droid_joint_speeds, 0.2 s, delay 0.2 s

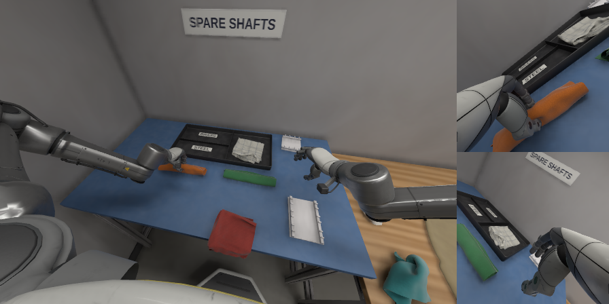R joints 84 76 -120 136 -13 -49 114, 546 -184 172, 31 12 -94, 87 35 34, 60, tips 12 13 134, 25 89 135, 7 89 136, -11 90 132. L joints 69 79 -117 120 2 -42 112, 555 343 32, 4 0 -100, -100 1 -4, 15, tips 15 -30 132, 20 -61 134, 6 -62 134, -11 -64 130. Torso joints 834. Base. Head 12 46. Camera 134 17 633, 68 14 -72, 21 -98 0

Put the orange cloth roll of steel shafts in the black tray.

[0.00, -0.01, 0.00, -0.01, 0.00, 0.00, 0.00, 0.42, 0.000, 0.000, 0.000, 0.000, 0.000, 0.000, 0.000, 0.000, 0.000, 0.000, 0.000, 0.000, 0.02, 0.01, 0.00, 0.01, 0.03, 0.01, -0.02, 1.00, 0.005, -0.014, -0.009, -0.007, 0.013, -0.011, 0.001, 0.018, -0.008, 0.000, 0.000, 0.000, 0.001, 0.000, 0.000, 0.00, 0.00, 0.00]
